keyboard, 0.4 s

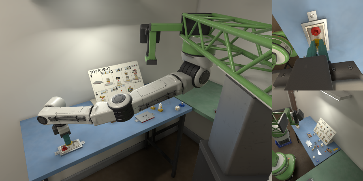R -357 679 706, 7 100 4, -54 0 84, 10. Base. Camera 733, 0 47 88, 100 -1 0

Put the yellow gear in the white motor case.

> a2 f4 s2 x10
